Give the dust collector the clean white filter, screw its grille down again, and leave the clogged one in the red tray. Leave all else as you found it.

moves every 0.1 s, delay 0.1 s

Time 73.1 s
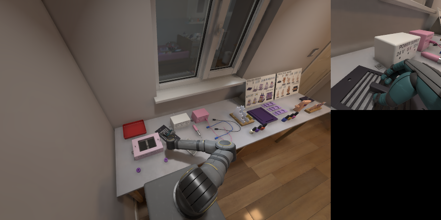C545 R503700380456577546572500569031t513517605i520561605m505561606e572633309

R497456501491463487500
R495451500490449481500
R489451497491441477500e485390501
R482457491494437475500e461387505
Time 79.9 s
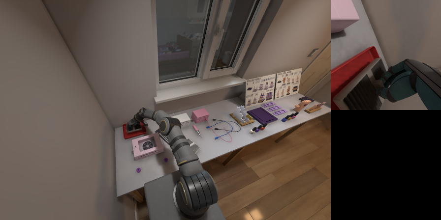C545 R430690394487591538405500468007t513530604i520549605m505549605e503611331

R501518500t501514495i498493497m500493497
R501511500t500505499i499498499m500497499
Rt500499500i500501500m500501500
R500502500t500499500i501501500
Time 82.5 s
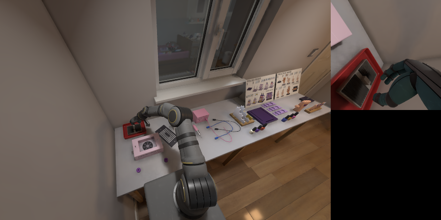C545 R443676390495591541401500488030t513518605i520560605m506560605e515589328

R569500475499516500500
R569500475499516500500
R569500476500516499500
R569501476500516499500
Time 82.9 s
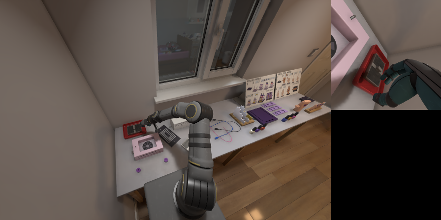C545 R463675382502591541400499506030t513518605i520560605m506560605e532580323

R569501476500516499500
R569500476499516500500
R568500476499516500500
R568500476499516500500e548496462
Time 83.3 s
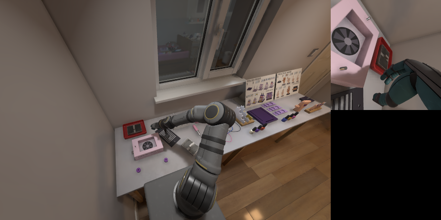C545 R485676374509591540403500523030t513518605i520560605m506560605e548576315

R568500476500516500500e545498459
R569501477500517500500e542498455
R569500477500517500500e537498452
R569500477500517500500e532498450
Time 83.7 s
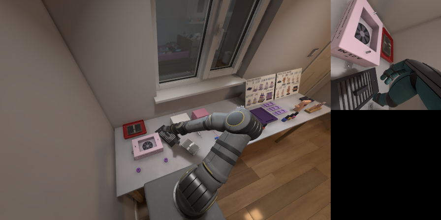C545 R506675367516591538408499539030t513518605i520560605m506560605e562575303

R568500477499516500500e527498448
R568501477499516499500
R567502477499516499500
R563505478500516499500
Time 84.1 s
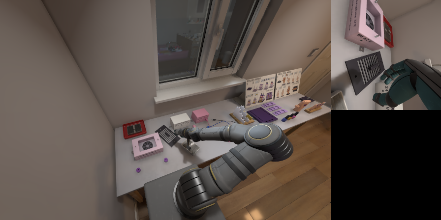C545 R527675359522591534416499555030t513518605i520560605m506560605e572575287

R551514483500515500500
R536524488500514500500
R521528493500511500500
R511527497499508500500
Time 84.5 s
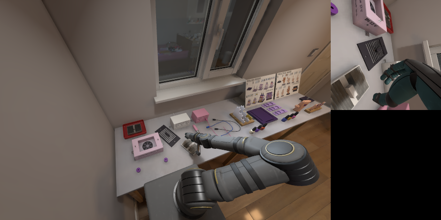C545 R544678353527591531426499567030t513518605i520560605m506560605e577578275

R504518498
R502510500
R500504500500501499500
hold
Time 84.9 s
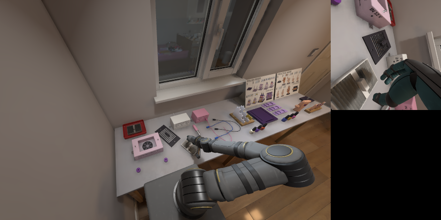C545 R547685352529592528431500572030t513518605i520560605m506560605e580583276

hold
R500500501
R500501501
R499508501
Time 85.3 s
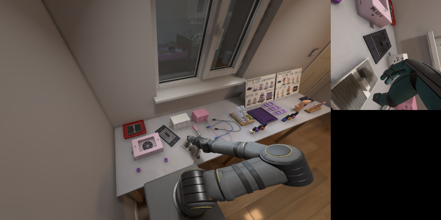C545 R547686352530591528431500573030t513518605i520560605m506560605e580584276

R497515500
R497520500e511523504
R497521500
R498520500
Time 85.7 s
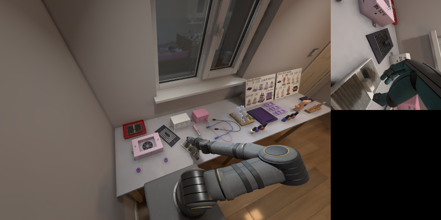C545 R547690352530591528431500573030t513518605i520560605m506560605e582587277

R499518500t500504500i500497500m500497500
R499516500t500506500i500495500m500495500
R499513500i500495500
R499509500t500505500i500495500m500495500
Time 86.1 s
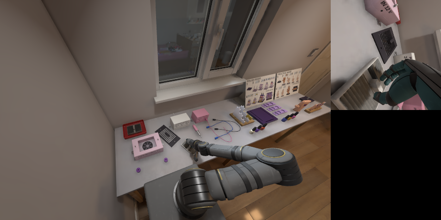C545 R546696351530591528431500573023t513522605i520557605m506557605e584594278

Rt500504500i500495500m500495500
Rt500504500i500495500m500495500
Rt500505500i500494500m500495500
R500500501t499505500i500494500m500495500
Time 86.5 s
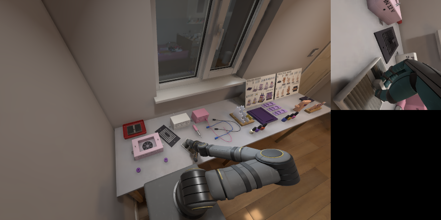C545 R546697351530591528431500573012t513526605i520551606m506551605e585596279

Rt499505500i500494500m500495500
Rt500504499i499497499m500498499
Rt501512495i498495497m499496497
Rt502519492i498492496m499493496
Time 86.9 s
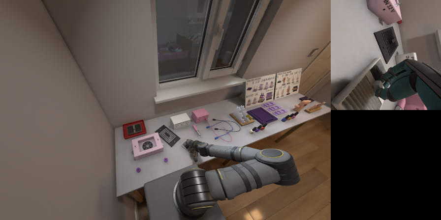C545 R546697352530591528431500573009t513527605i521548606m506549606e585596279

Rt502520492i498491496m499492496
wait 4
R499500501
hold
hold
hold
R500490500
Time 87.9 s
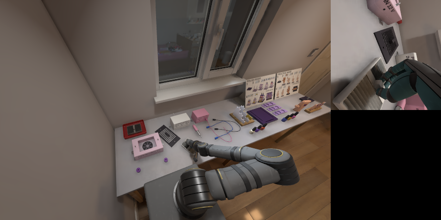C545 R546697352530591528431500573007t513529604i520549605m505549605e585596279

R500478500
R500461501
R499448501
R494442501500498500500
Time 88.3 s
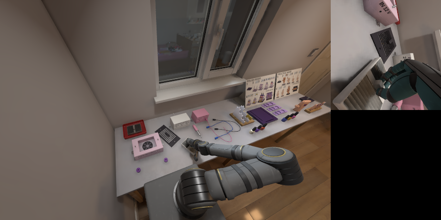C545 R546692352530591528431500573007t513529604i520549605m505549605e583591278

R486444500500495500500
R470458499500489500500
R454473498500482500500
R440486498500476500500
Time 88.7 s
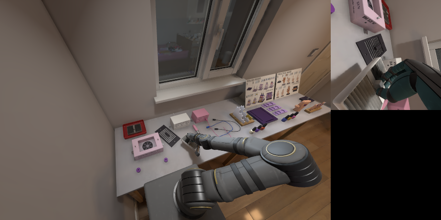C545 R543675352529591529428500570007t513529604i520549605m505549605e574574274

R432494498500472500500
R429498499500471500500
R427500498499470501500
R427500499499470501500
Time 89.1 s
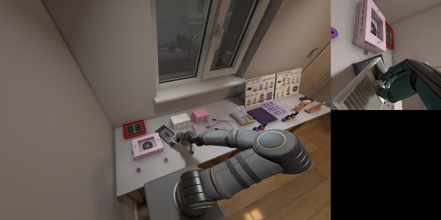C545 R523672352520591536413500549007t513529604i520549605m505549605e570571281

R427500499500470501500
R427499499500471500500
R427499498500470500500
R427499498500470500500
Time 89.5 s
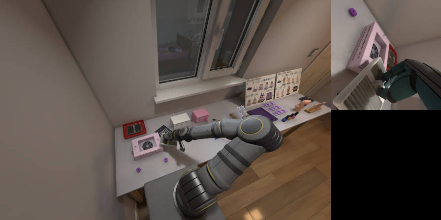C545 R501672352508591540402500519007t513529604i520549605m505549605e564572295

R427500499500470501500
R429500499500471501500
R433501499500473501500e459511537
R449508499500479500500e466513531
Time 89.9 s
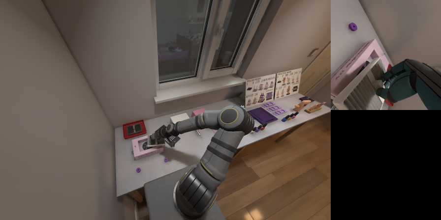C545 R478672352495591540401500487007t513529604i520549605m505549605e554574309

R466515499500486500500e476516525
R483518500e488516518
R493517500
R498512500
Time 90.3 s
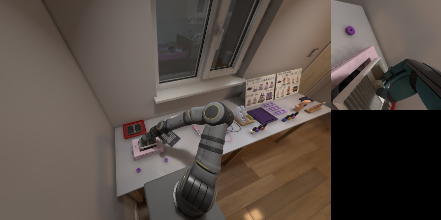C545 R464676352488592538405500469007t513529604i520549605m505549605e545578318

hold
hold
hold
hold
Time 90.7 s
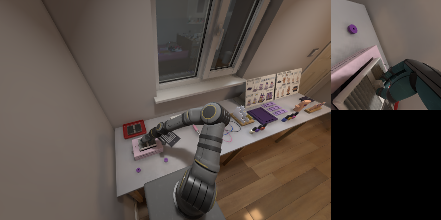C545 R464679352487591538405500468007t513529604i520549605m505549605e545581320

R499500499
R499501499
R499503499
R499505499
R500506500
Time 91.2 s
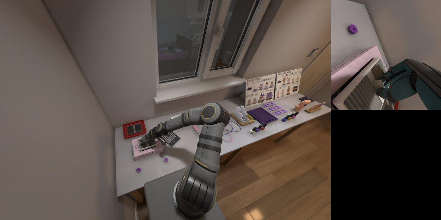C545 R463679351487591538405500468007t513529604i520549605m505549605e545581320

R500506500
R500506500
R500506500
hold
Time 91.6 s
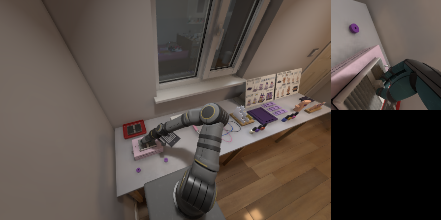C545 R463681351487591538405500468007t513529604i520549605m505549605e545582321

hold
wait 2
R500505500
R500510500
R500515500
